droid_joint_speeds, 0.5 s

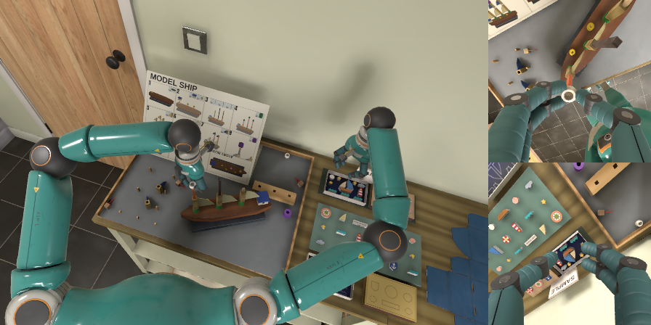R joints 139 99 -97 71 104 -105 -33, 486 -544 1046, 1 0 -100, 83 55 1, 29, tips 0 -24 145, 12 23 147, -12 23 147. L joints 143 36 -72 90 -64 98 -47, 409 -66 1069, 4 -1 -100, -73 -69 -2, 11, tips 0 16 145, 12 -12 146, -12 -13 146. Torso joints 378. Base. Camera -24 -144 1839, 55 -8 -83, -2 -100 8

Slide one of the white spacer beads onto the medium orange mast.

[0.00, 0.00, 0.00, 0.00, 0.00, 0.00, 0.00, 0.77, 0.000, 0.000, 0.000, 0.000, 0.000, 0.000, 0.000, 0.000, 0.000, 0.00, 0.01, -0.06, 0.04, 0.00, -0.07, 0.00, 1.00, 0.000, 0.000, 0.000, 0.000, 0.000, 0.000, 0.000, 0.000, 0.000, -0.001, 0.000, 0.000, 0.000]
